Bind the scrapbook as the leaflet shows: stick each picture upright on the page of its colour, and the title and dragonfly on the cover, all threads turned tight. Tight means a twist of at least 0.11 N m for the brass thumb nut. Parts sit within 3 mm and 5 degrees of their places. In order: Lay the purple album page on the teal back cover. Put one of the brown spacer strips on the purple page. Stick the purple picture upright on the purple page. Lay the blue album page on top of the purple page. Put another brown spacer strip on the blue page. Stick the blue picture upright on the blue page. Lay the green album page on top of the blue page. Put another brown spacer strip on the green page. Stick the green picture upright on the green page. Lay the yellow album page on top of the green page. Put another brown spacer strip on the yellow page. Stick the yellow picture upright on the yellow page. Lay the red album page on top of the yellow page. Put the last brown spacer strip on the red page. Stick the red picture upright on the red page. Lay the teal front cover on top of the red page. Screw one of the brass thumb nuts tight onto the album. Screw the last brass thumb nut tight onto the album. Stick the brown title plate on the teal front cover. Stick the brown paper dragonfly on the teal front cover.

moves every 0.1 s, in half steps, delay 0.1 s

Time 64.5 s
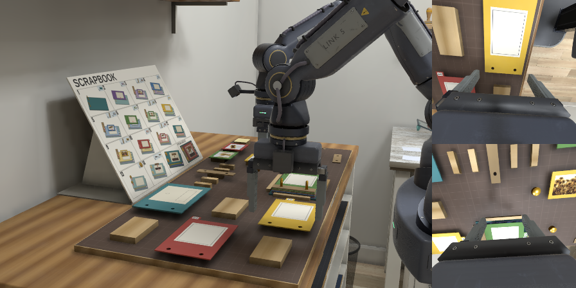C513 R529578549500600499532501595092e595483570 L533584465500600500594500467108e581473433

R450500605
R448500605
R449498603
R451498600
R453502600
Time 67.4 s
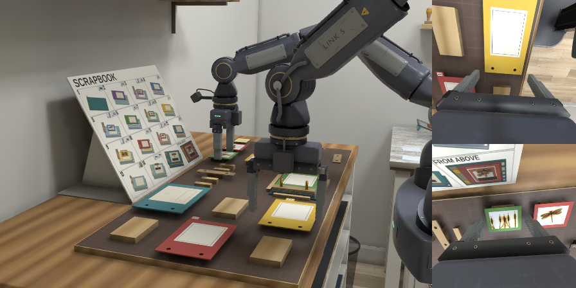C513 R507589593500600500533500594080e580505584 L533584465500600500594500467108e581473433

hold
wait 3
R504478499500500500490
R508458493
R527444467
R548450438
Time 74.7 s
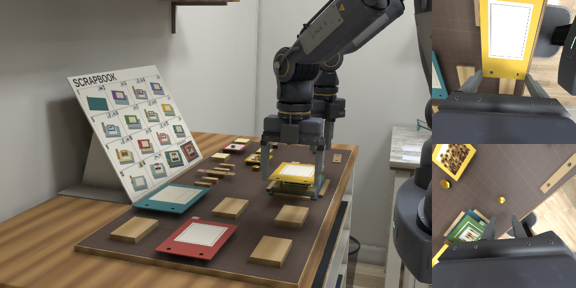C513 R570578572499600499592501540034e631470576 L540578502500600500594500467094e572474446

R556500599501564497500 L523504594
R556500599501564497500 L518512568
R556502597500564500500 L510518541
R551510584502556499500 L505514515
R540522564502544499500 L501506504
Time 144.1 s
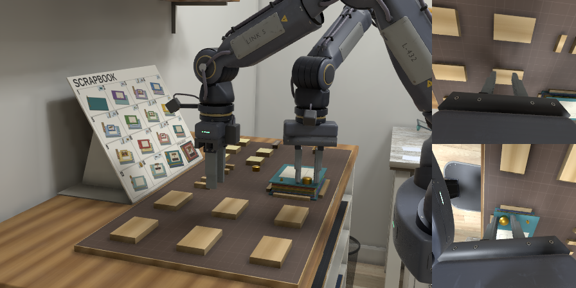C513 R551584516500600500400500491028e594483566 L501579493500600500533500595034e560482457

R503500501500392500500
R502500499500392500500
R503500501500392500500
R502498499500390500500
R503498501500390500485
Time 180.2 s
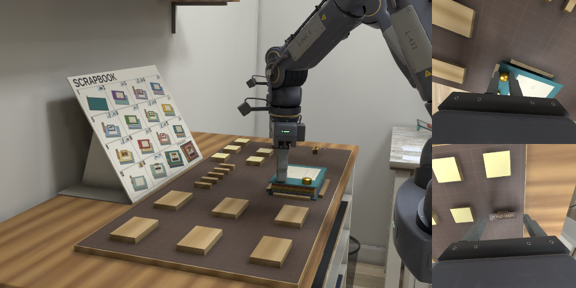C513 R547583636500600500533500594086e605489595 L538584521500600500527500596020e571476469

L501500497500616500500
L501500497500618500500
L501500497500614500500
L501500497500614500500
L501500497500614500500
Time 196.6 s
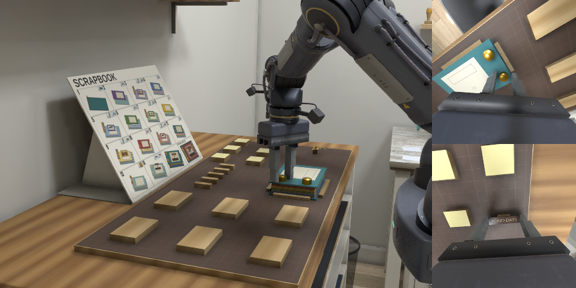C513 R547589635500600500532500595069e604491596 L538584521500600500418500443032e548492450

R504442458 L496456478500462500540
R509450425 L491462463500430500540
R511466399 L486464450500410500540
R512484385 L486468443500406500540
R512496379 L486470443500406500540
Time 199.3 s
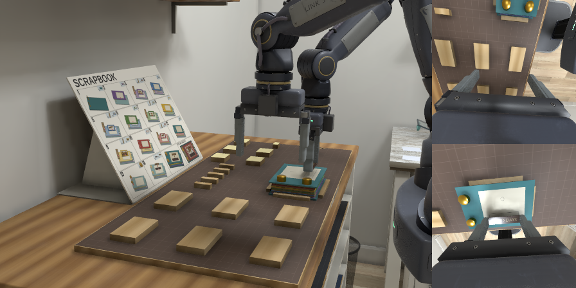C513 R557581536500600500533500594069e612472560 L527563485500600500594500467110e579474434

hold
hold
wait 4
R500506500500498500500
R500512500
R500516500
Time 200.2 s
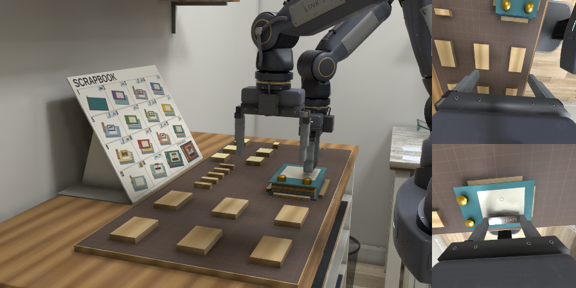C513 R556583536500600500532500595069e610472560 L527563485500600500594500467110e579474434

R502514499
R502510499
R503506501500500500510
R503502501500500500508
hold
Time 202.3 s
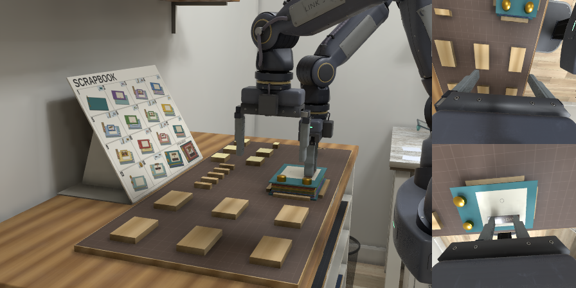C513 R556585536500600500532500595040e609473560 L527563485500600500594500467110e579474434

hold
R503488503
R507472513500500500477
R514464544
R526470578
R532484601
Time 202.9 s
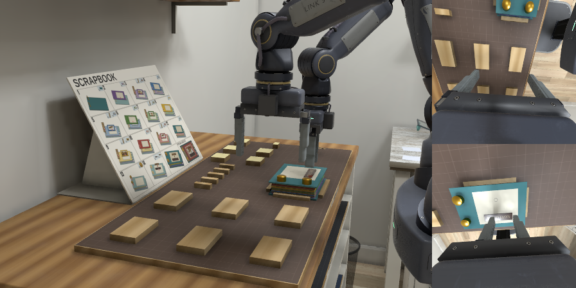C513 R559579544500600499532500595034e616471565 L527563485500600500594500467110e579474434

R532494608
R532498609
R533498605
R533500605
R534500609
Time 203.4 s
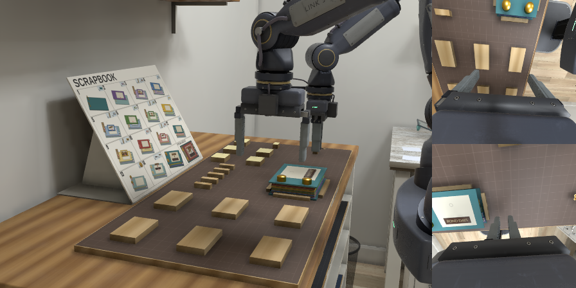C513 R567578572500600499532501595017e628470575 L527563485500600500594500467110e579474434

R534500609
R532498608
R531498606
R533498605502502499500
R533502605
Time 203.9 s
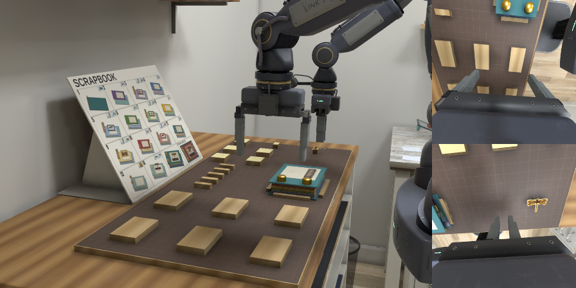C513 R575578600500600499532501595017e633471581 L527563485500600500594500467110e579474434

R530506597
R523518570
R513526538
R505520513
hold
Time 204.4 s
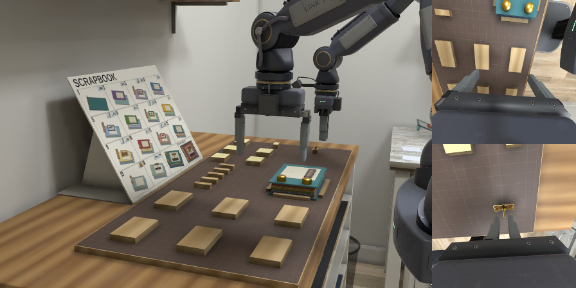C513 R580583616500600500533500594017e630473585 L527563485500600500594500467110e579474434

hold
hold
hold
hold
R501498497
hold
R501498497
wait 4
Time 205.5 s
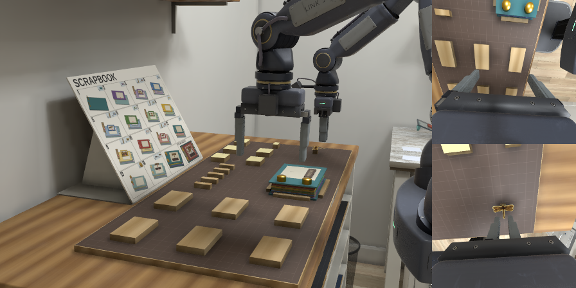C513 R579583616500600500533500594017e631473585 L527563485500600500594500467110e579474434

hold
R501510497
R503520497
R504524499
R502522499
R502518499
R502512499500500500483
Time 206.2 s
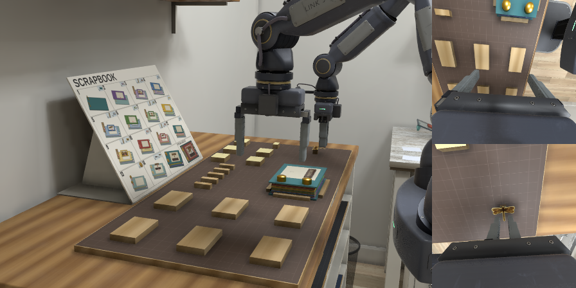C513 R579588615500600500533500594017e627475586 L527563485500600500594500467110e579474434

R502504499
R502502499
hold
hold
hold
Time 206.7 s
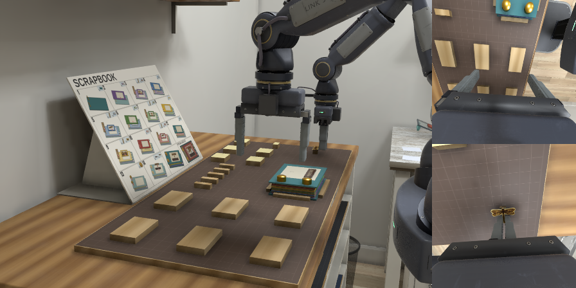C513 R580589616500600500533500594005e627475587 L527563485500600500594500467110e579474434

hold
R501480497
R499462492
R487446464
R477450434
R470464409
R466486399
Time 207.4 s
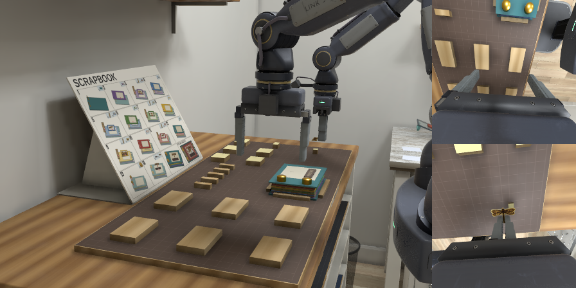C513 R576579606500600500533500594005e633472582 L527563485500600500594500467110e579474434

R463496394
R462498393
R464498394
R464498394
R463500394
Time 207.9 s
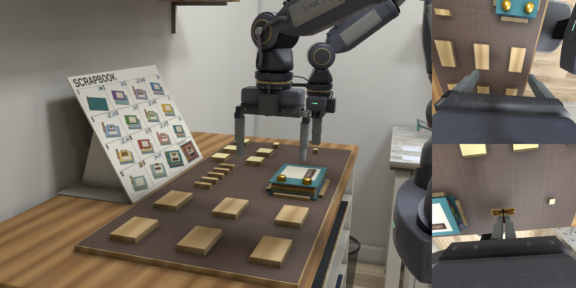C513 R566578579501600500533499594005e626471576 L527563485500600500594500467110e579474434

R463500394
R462498393
R464498394
R464500394
R466502399
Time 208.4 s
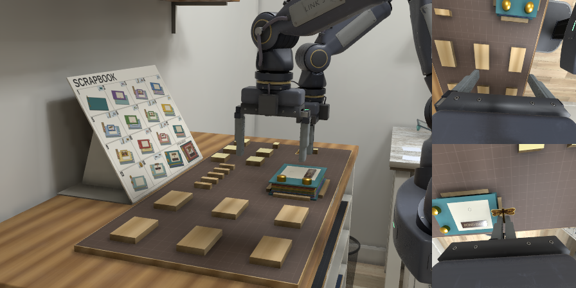C513 R557578555501600500533499594005e617471569 L527563485500600500594500467110e579474434

R474508426e464508458
R484514455
R495512479
hold
R503500501
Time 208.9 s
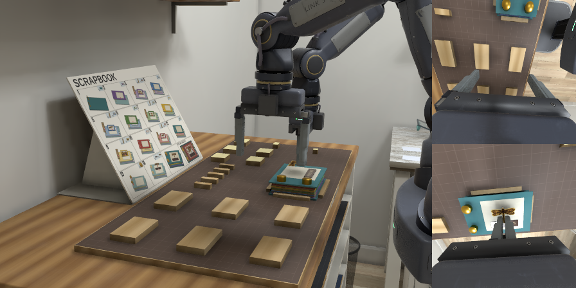C513 R551581538501600500533500594005e608473560 L527563485500600500594500467110e579474434

hold
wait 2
R503500503
hold
hold
R503498501
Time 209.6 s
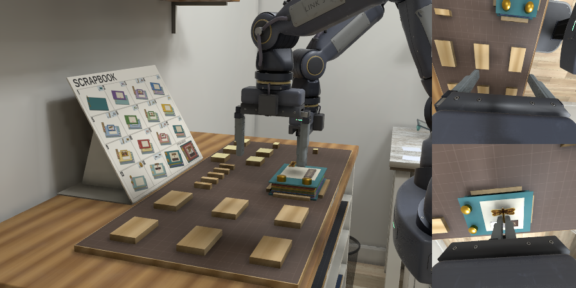C513 R551581538500600500533500594005e608473560 L527563485500600500594500467110e579474434

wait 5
R502506499
R502512499
R502516499
R500514500
R502510499
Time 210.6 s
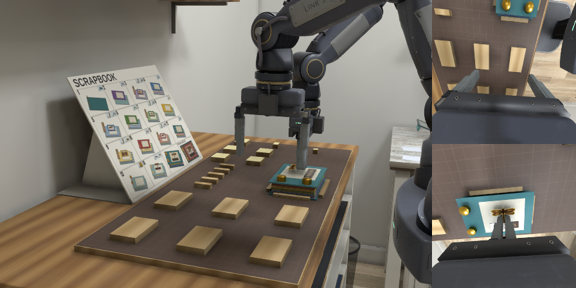C513 R551584538501600500533500594005e607474559 L527563485500600500594500467110e579474434

R502506499501500502510
hold
hold
hold
R503498501
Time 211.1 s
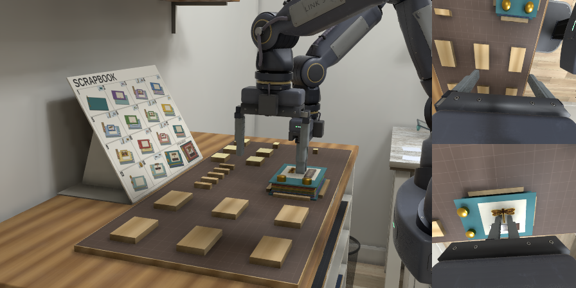C513 R551585538500600500533500594015e606474559 L527563485500600500594500467110e579474434

R503488501
R501480502500500500485
R492482503
R485490505
R481500507
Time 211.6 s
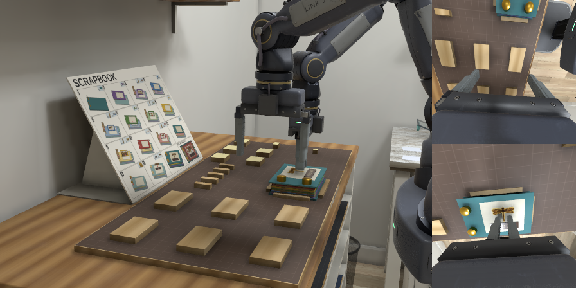C513 R550582538500600500533500594015e607474560 L527563485500600500594500467110e579474434

R483504506
R491508505
R497510503
R501512502
R502510499
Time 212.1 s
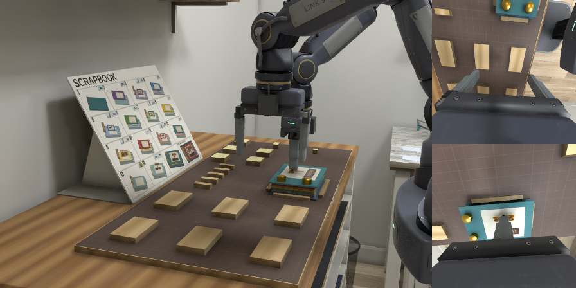C513 R547584539500600500533500595000e604476559 L527563485500600500594500467110e579474434

R502506499
hold
hold
R502488499500500500540
R503466501500500500540
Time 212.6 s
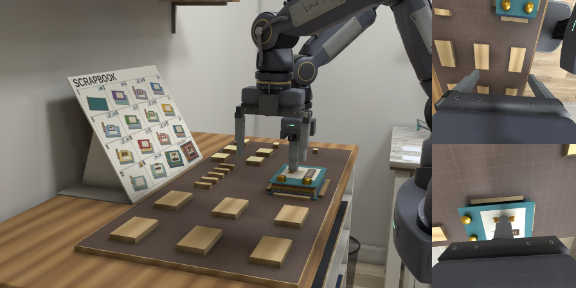C513 R547584539500600500533500594000e604475559 L527563485500600500594500467110e579474434

R503434501498500501540
R506410504498500501540
R512410528500500500540
R521424554500500500540
R528452579500500500540
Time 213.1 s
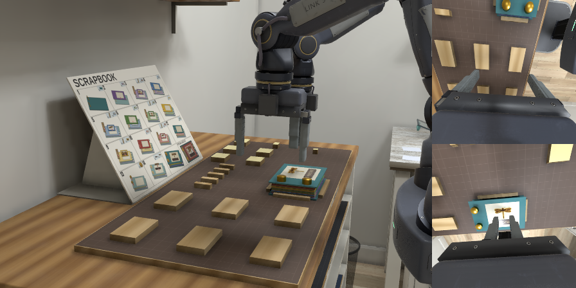C513 R548566543500600500533500595038e617471565 L527563485500600500594500467110e579474434

R533476586500500500540
R529490575502500499540
R521496552502500499536
R511500524
R505500507
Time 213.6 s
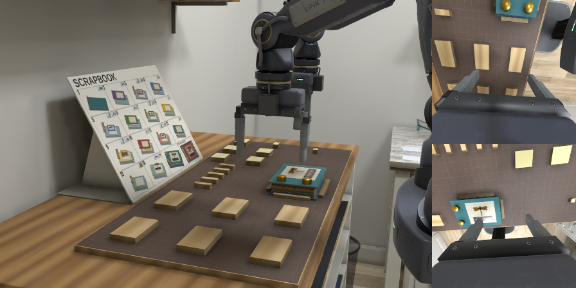C513 R554561560500600500533500595109e625470571 L527563485500600500594500467110e579474434

hold
hold
hold
hold
hold
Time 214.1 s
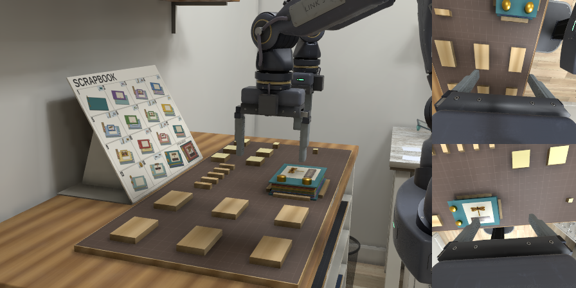C513 R554561561500600500533500595110e625470571 L527563485500600500594500467110e579474434

hold
hold
hold
hold
hold
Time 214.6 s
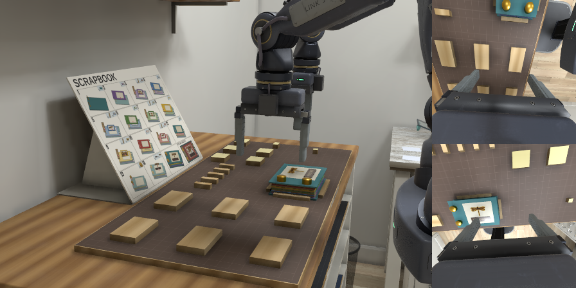C513 R554561561500600500533500595110e625470571 L527563485500600500594500467110e579474434

done
